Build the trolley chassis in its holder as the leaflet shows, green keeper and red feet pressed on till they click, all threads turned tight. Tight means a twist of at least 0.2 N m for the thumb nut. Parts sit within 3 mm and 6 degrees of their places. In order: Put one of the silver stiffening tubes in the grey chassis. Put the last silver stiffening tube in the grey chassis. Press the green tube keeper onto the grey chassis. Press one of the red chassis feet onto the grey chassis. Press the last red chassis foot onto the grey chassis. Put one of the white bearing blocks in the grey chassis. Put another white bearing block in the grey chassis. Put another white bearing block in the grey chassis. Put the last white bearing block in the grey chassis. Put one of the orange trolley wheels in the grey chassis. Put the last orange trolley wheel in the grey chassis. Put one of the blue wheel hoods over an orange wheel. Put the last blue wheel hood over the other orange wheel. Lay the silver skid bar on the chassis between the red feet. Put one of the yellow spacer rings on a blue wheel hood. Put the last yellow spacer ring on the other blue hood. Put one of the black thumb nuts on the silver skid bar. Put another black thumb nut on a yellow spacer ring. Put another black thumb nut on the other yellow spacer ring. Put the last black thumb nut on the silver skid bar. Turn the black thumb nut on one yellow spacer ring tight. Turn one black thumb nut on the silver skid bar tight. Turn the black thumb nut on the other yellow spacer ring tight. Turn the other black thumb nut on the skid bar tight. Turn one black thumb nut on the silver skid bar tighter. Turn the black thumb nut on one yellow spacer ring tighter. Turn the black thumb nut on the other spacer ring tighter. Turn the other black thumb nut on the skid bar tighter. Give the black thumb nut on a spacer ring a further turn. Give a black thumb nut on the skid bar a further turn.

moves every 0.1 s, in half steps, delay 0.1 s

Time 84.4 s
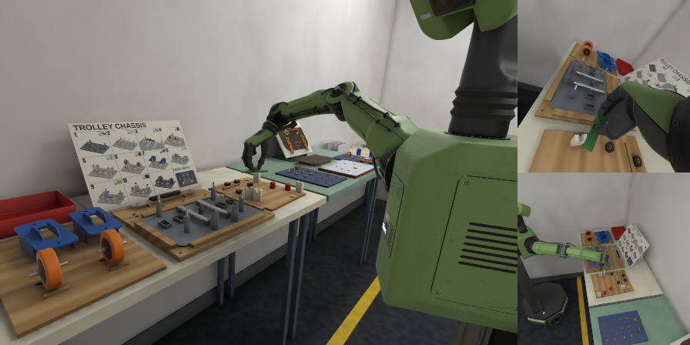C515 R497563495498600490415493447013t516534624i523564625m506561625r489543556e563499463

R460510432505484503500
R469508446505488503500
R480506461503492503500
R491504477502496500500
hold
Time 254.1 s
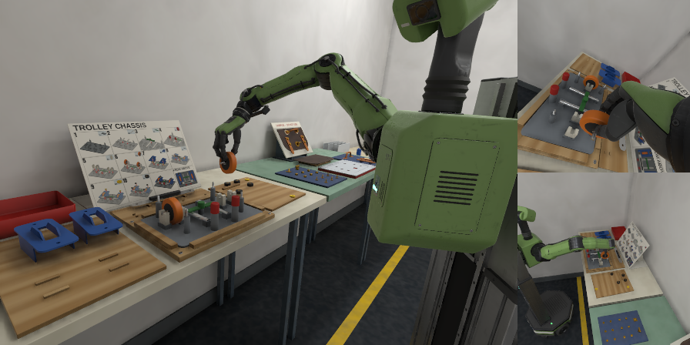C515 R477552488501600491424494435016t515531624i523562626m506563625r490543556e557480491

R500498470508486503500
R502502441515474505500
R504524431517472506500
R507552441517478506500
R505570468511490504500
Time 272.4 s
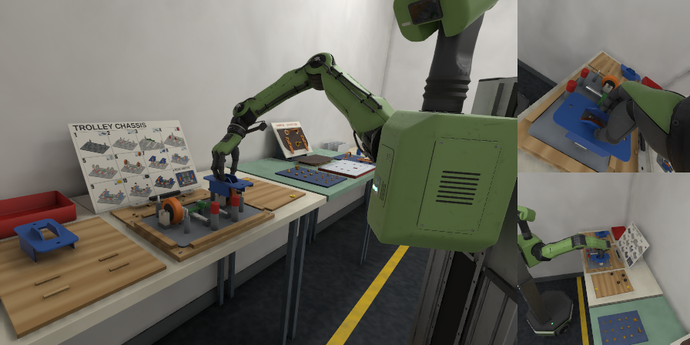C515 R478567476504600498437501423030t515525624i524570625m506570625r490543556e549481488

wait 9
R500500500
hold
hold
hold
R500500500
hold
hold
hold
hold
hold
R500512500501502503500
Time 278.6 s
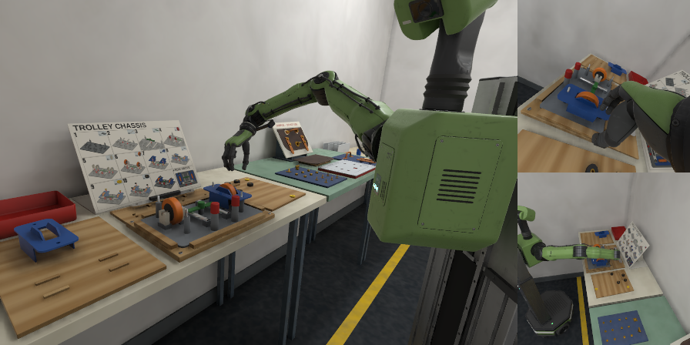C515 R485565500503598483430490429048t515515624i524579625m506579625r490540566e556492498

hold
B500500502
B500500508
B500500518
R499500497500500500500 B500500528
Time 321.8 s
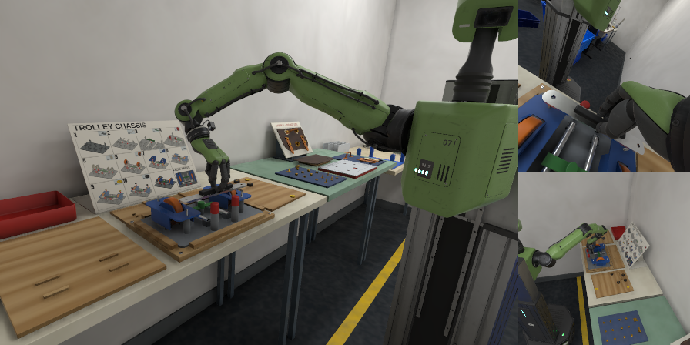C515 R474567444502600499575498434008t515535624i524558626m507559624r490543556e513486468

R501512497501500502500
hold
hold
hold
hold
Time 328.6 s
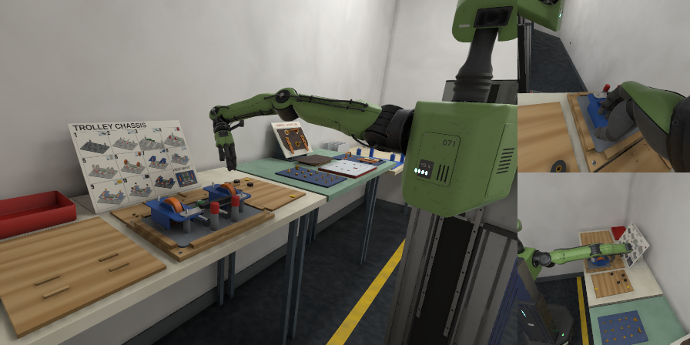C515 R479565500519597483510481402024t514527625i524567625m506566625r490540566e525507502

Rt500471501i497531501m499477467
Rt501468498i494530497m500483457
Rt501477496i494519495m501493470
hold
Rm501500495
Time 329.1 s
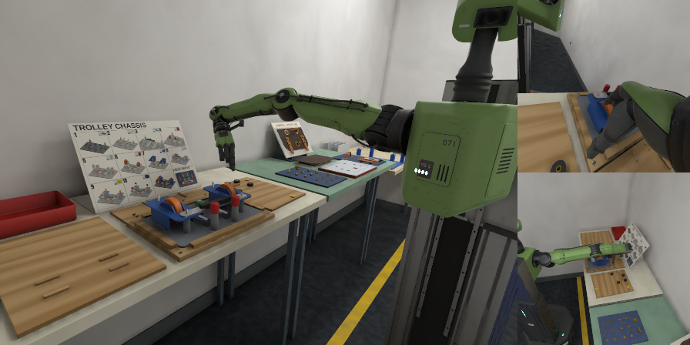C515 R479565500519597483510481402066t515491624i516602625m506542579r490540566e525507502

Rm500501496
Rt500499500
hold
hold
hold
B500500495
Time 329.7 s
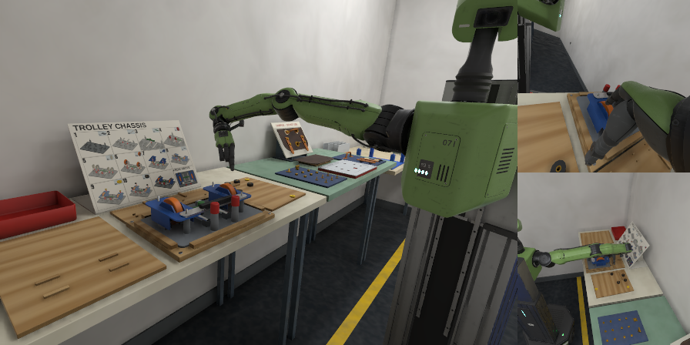C515 R479565500519597483510481402070t515488623i516601625m506543575r490540566e525507502

B500500484
B500500476
R502500503 B500500481
R500500500
R498498497
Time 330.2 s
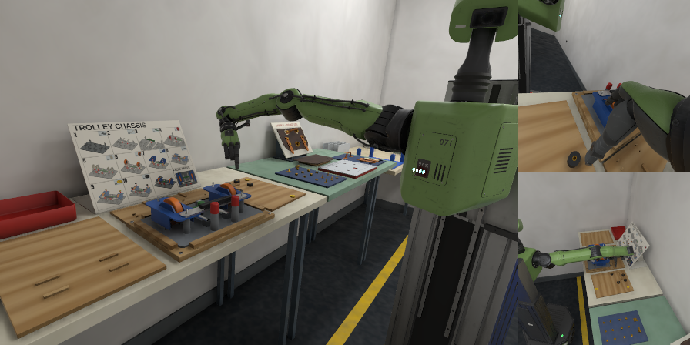C515 R484565509517597482505481402069t515488623i516601625m506543575r490540566e530507507

hold
hold
hold
R503502532504516499500t500504501i500497500
R504506563509532499500t500512501i500489500
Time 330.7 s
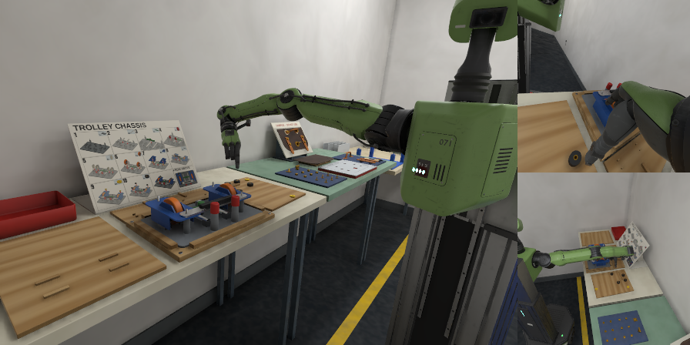C515 R484565511517597483501482402068t515489623i516600626m506543575r490540566e531508507

R509508584512544499500
R508508594513550498500t500511499i500494498
R511508594514552500500t500510494i500491487
R513508593516550501500t500513486i500488482
R514506595514550503500t500511484i500490485
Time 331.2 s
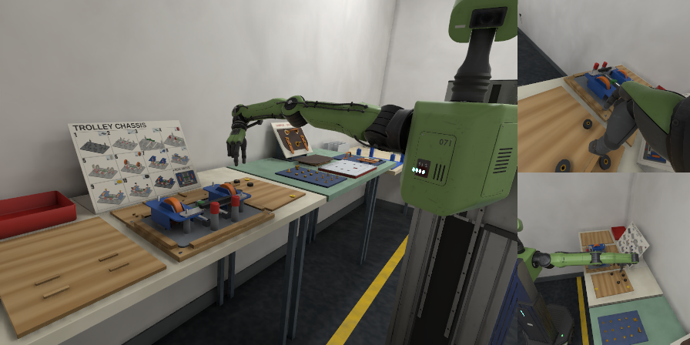C515 R486567533511598487461492408041t516507621i516582618m506543575r490540566e538515514

R516508594515552504500t501511488i501491493
R518510594513552505500t500505497i500501500
R520514590513550505500t500507498i501495498m500500498r500500499
R518534575511540505500t500504499i500497500m500500499r500500501
R513554554508530504500t501503499r500500501
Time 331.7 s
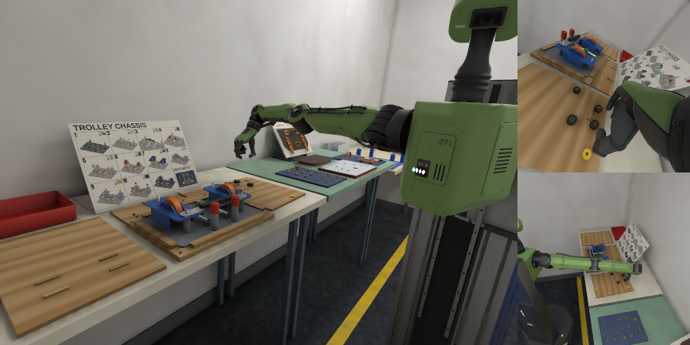C515 R491570558503600496423500436022t516521607i517573607m506543574r490540565e545522519

R506556530505518504500t501501500m500500501
R501546512t500503499i501495498m500500499r500500499
R498524501503502501500t500499500i500499500m500500501r500500499
R499506498t500502499i500497499m501500500
Rt500499500i499502501m500500501
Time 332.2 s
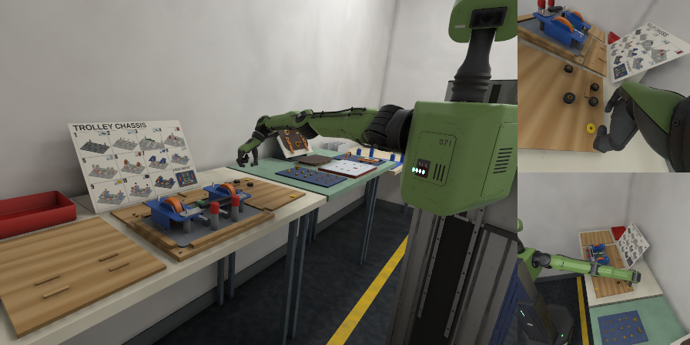C515 R492581564501600499416500446017t517523606i517569607m506543574r490540566e548525521

Rr500500501
Ri500502501
hold
hold
R502518499
R502538499501502502500
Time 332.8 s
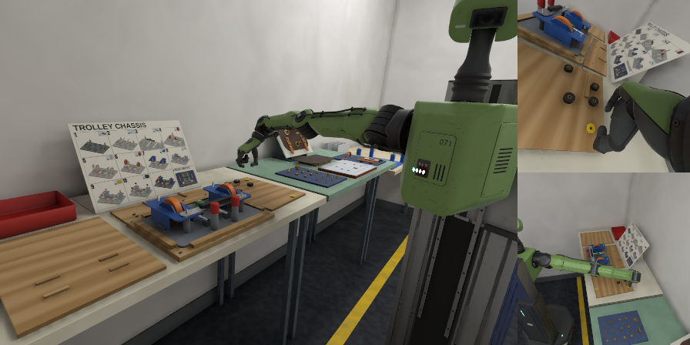C515 R492583564501600499416500446018t517523606i517570608m506543574r490540566e549525521

R500546500501506502500
R500544500501508502500
R502538499500508500500
R500532500503506501500
R500526500503504501500
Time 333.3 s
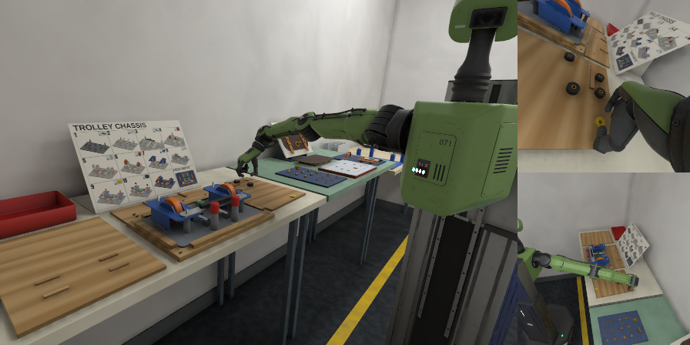C515 R492594564500600500413500451018t517523606i517570608m506543574r490540566e551527523

R500518500500504500500
R500510500
hold
R500500500500500500500
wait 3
Ri499501500
R501500502
hold
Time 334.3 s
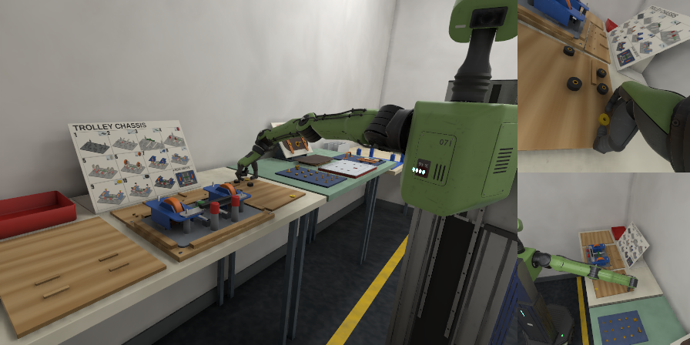C515 R492597564500600500412500453019t517523606i517570608m506543574r490540566e552528523

hold
hold
Rt501504500i501495500
hold
Rt501504500i501495500
Ri500495500
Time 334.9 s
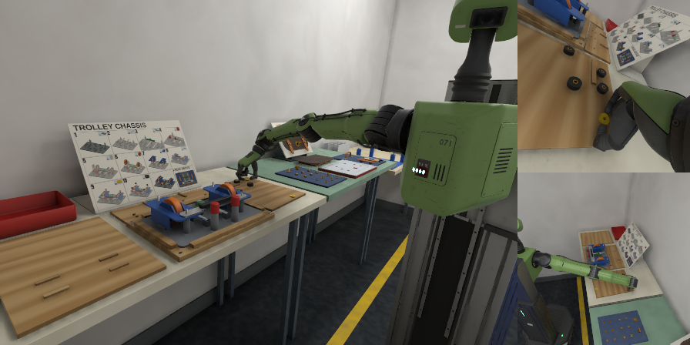C515 R492597564500600500412500453013t517527606i518566608m506543574r490540566e552528523

Rt500502500i500495500
Rt500502500i500495500
Rt500503500i501495500
Rt500503500i501495500
Rt500500499i500499499
R500502500500500500500t500502499i500497498m500500498r500500498
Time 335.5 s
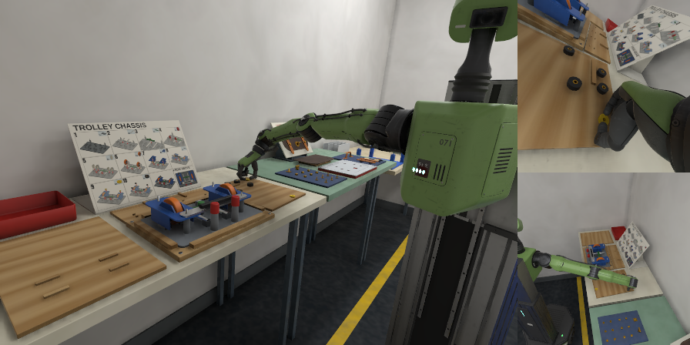C515 R492597564500600500412500453007t517529606i518561608m506543574r490540566e552528523

R500488500500498500500m500500497r500500497
R500464500497496499500t501504499i501496498m500500497r500500497
R500436500496494498500t500503498m500500497r500500497
R500414500496492498500m500500497r500500497
R494404487495490496500m500500497r500500497
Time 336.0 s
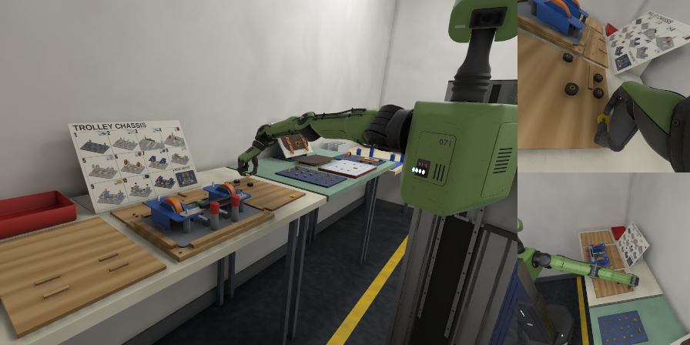C515 R492584564501600498414500449007t518531607i518562608m506543570r490540562e549525522

R486408469492484496500
R474426445492476496500m500500497r500501497
R461456422489468495500
R456478407489464495500
R457486401489462495500m500501498r500501499
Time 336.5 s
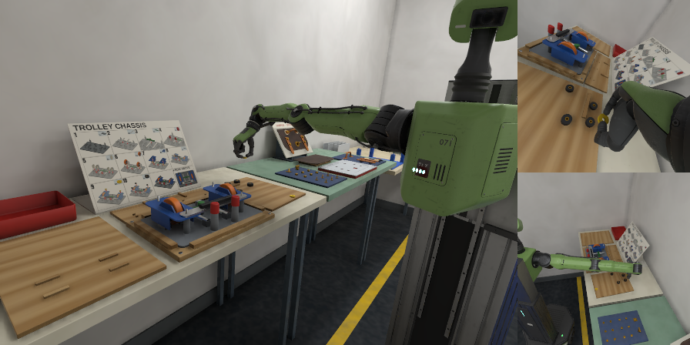C515 R485568550505600492426499432007t518531606i518562608m506543566r490541558e540518516

R460490399492462496500
R462494398493464497500
R463494397496464498500
R466494397497464499500
R468496396498464501500
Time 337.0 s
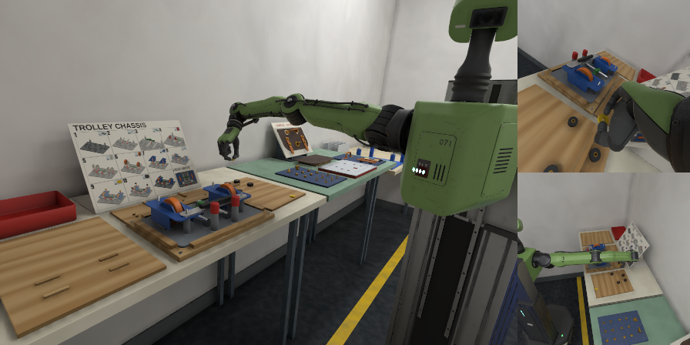C515 R474566523513599490455497411007t518531606i518562608m506544564r490542557e532509509

R469494395501466502500
R472494395502466503500
R475494393503466505500
R480508407505474507500
R485534432506484508500
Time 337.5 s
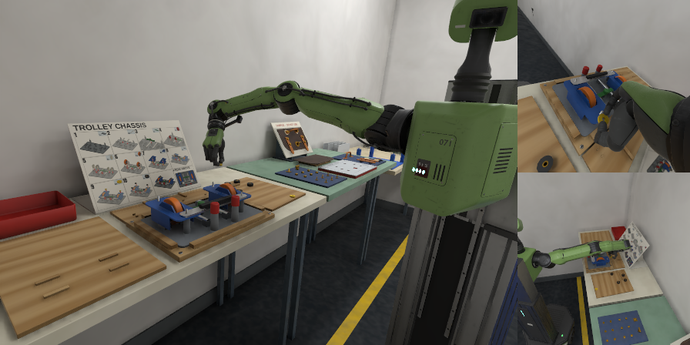C515 R466566492512599498488499401007t518531606i518562608m506544564r490542557e525499498

R492550460506492508500
R497550485505498507500
R501536497502502503500
hold
hold
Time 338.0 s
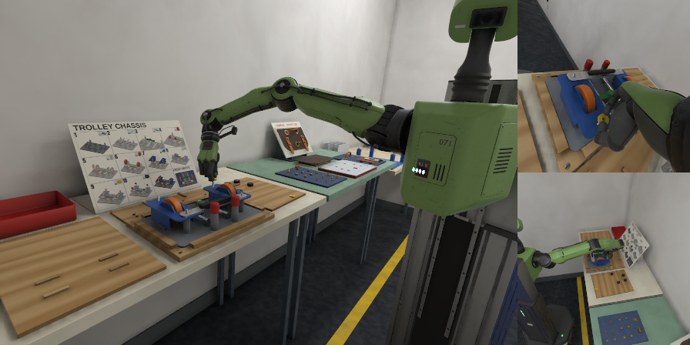C515 R465576487508600502491503400007t518531606i518562608m506544564r490542557e524499497

hold
R500500500500500500500
hold
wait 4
R499500498502504496500
R497500499504508495500
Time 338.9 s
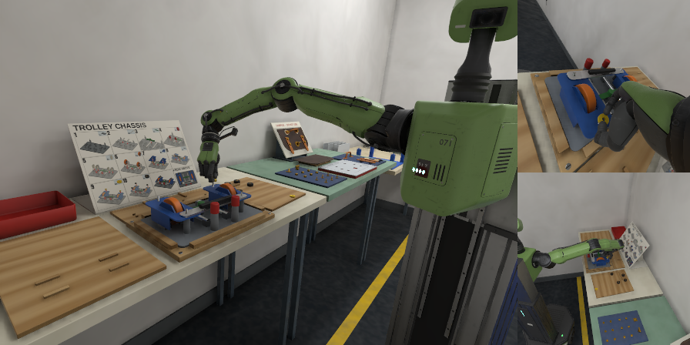C515 R465576487509600502489503401007t518531606i518562608m506544564r490542557e523499497

R496502498504508495500
R499502498502508496500
R499504498
R500506500502502499500
R500508500500502500500
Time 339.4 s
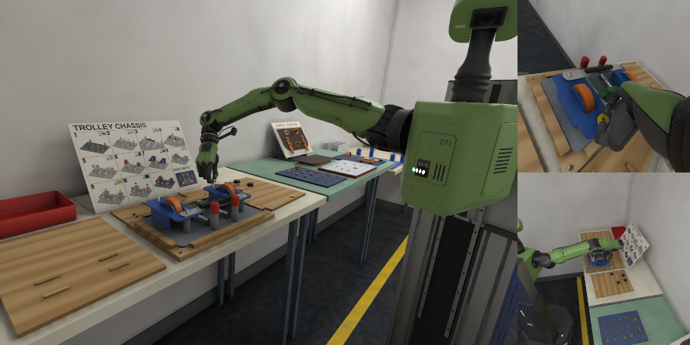C515 R464577487512599504484506401007t518531606i518562608m506544564r490542557e523500496

R499508498501502502500
hold
R500502500
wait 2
R500506500500502500500
R500512500500504500500
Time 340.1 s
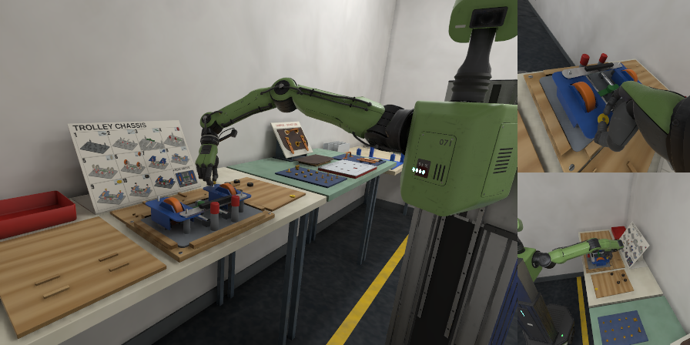C515 R464578487512599504483506402007t518531606i518562608m506544564r490542557e523500496

R500514500500506500500
R502512499500504500500
R500508500500502500500
hold
hold
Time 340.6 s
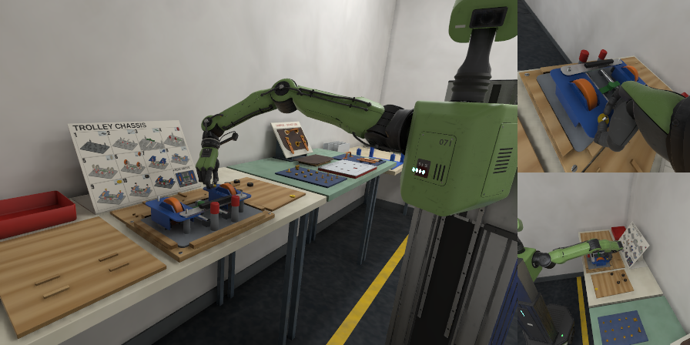C515 R464581487511599504479507402007t518531606i518562608m506544564r490542557e523501497

R500502500500500500500
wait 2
Rt499501499i500497499
Rt500500501i500499500
Rt500498500i500502500
Rt500497500i500503500
Rt500495501i500505500
Rt499495500i499507500m500500502r500499502
Ri499507501m500499506r500499505
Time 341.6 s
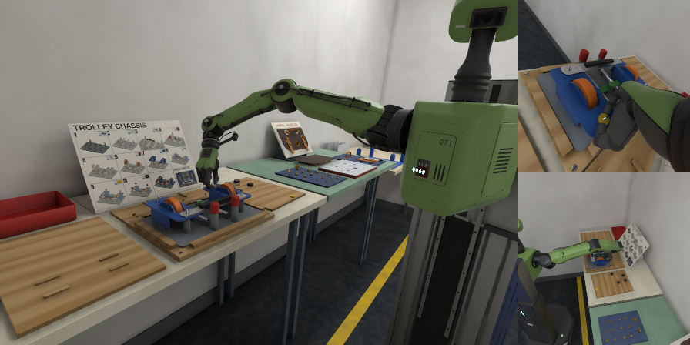C515 R464581487511599504479507402014t518526607i518566607m506544565r490542558e523501497

Ri498506500m500499507r500499506
Ri499504501m500500506r500499505
Ri499503501m500500504r500500504
R497482499497498499500r500500502
R496452498494496499500
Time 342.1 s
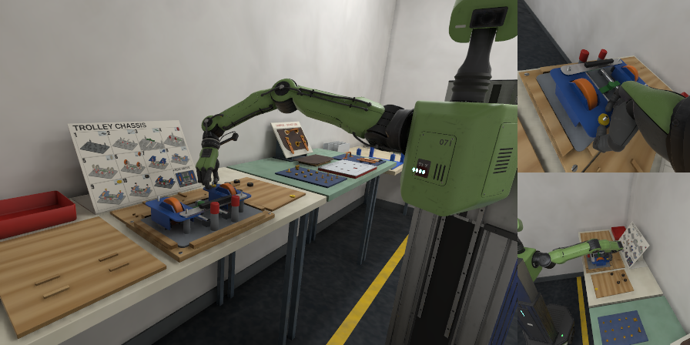C515 R464580487511599504480506402019t517524607i517572608m506543573r490540565e523500497

R487430495488498508500i500499500m500500501
R470426489483502524500i501497500
R460434484479508536500r500500501
R456448482479514544500
R452456479477516545500e543506548
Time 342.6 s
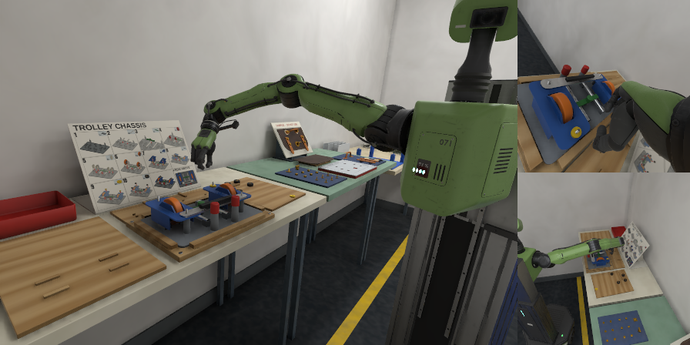C515 R453561482482597487476483405017t517524607i517570608m506543574r490540566e531495504

R451458478477518545500
R452458479479522544500
R454454478479524544500
R457454476478526542500
R458452478477528540500
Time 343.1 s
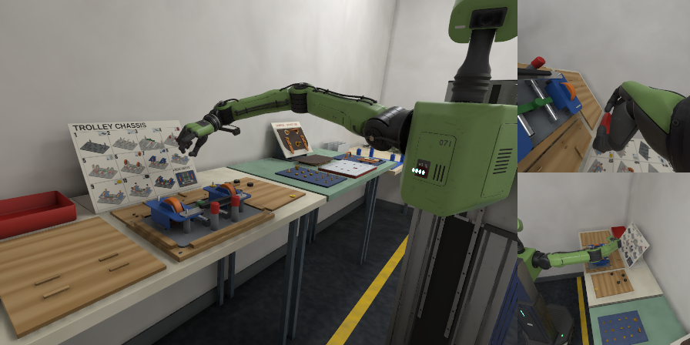C515 R439548476442578477469453417017t517524607i517569608m506543574r490540566e541504515

R459450479475532539500
R463448477476534536500
R468446478475536531500
R474444479473538528500
R479442480473538524500
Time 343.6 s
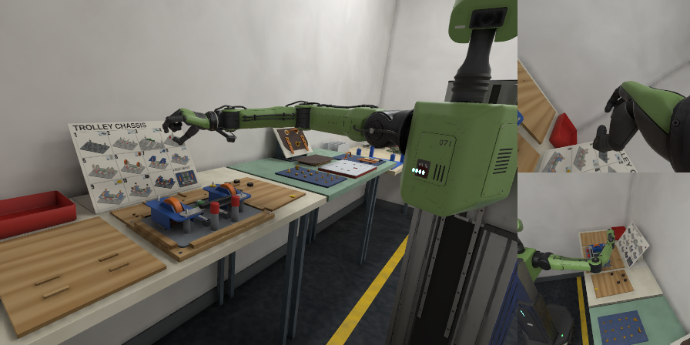C515 R429533471418555485463429440017t517524607i517569608m506543574r490540566e545522519

R485440481470540520500
R491438484470542516500
R498438482468540510500
R502440482465538505500
R508440480463538499500
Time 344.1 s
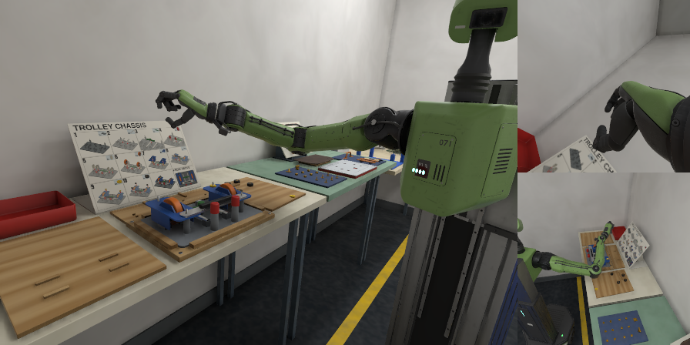C515 R428516468410543504457412480017t517524607i517569608m506543574r490540566e539544510

R513440477466534492500
R519442470465528485500
R526450460467522477500
R534464447472514470500
R541482433480504467500
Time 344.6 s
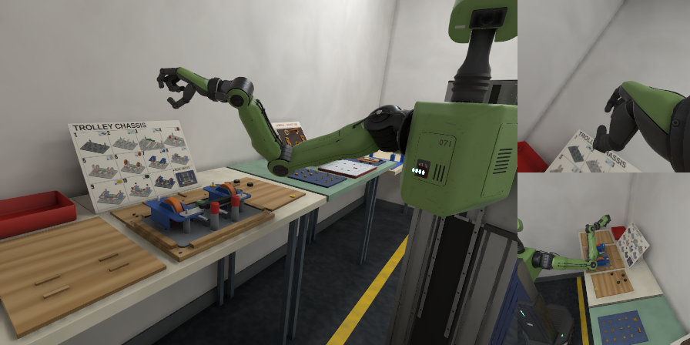C515 R434504457420560508442421518017t517524607i517569608m506543574r490540566e520553480

R545500421488494465500
R545514414496488466500
R544522412503482469500
R545528413507480471500
R546532415509478474500
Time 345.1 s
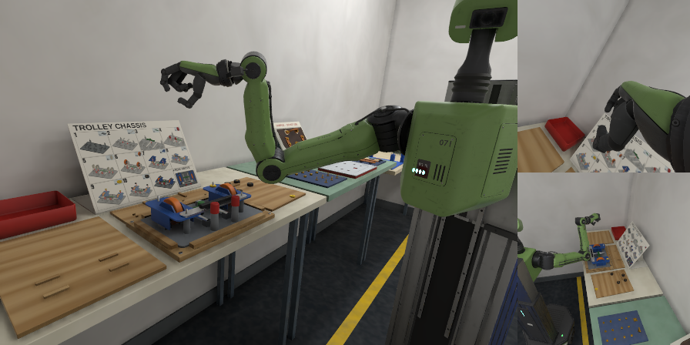C515 R447508434442581498419442512017t517524607i517569608m506543574r490540566e512551454

R547536417510476479500
R548542418510474483500
R551548422511474488500
R555554428512474492500
R560558435509474496500
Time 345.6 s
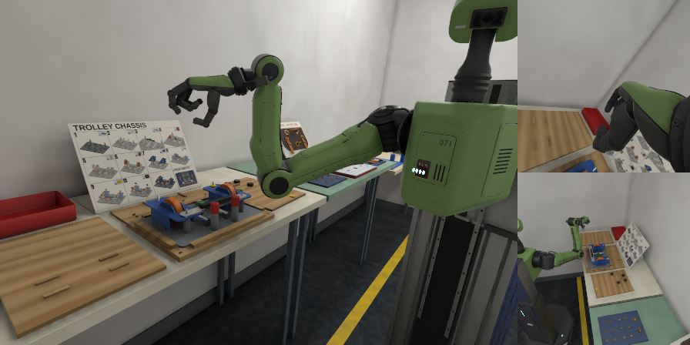C515 R461521412454589494412454485017t517524607i517569608m506543574r490540566e516559437

R563564443508476497500
R564566449505476497500
R566568455503478498500
R568570461501480494500
R570570467500482493500
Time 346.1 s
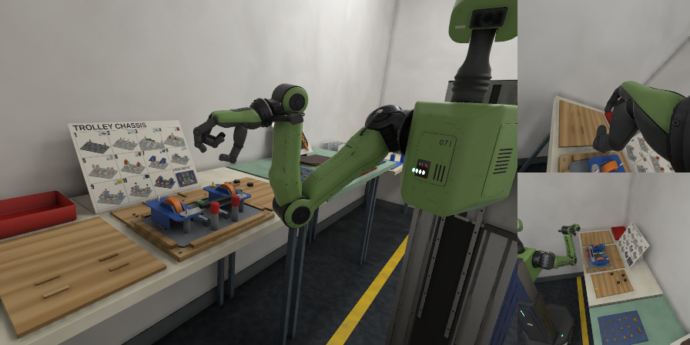C515 R479539399458590489417457465017t517524607i517569608m506543574r490540566e530576428

R569566470499484491500
R567562474498486489500
R556554479498488489500
R543540485499490491500
R528524491500494493500
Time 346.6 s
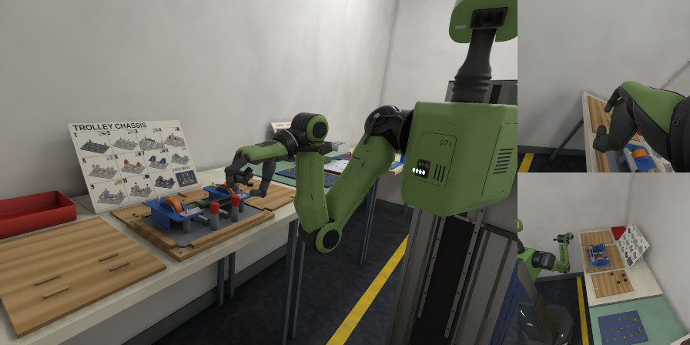C515 R496555393467593483419463455017t517524607i517569608m506543574r490540566e548588424

hold
hold
hold
hold
B500500499
B500500495
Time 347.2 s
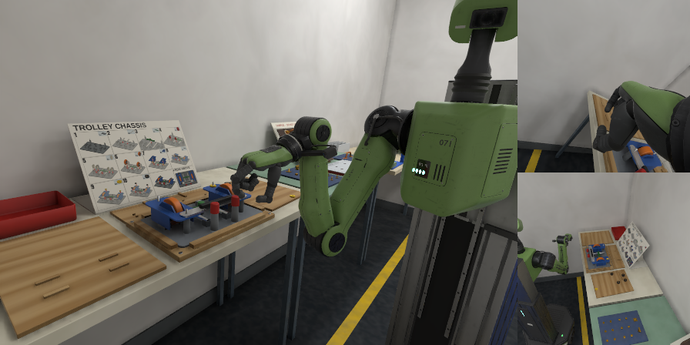C515 R497556392469593483418464454017t517524607i517569608m506543574r490540566e549589423

B500500487
R500500500 B500500478
B500500469
R501500502 B500500460
B500500452
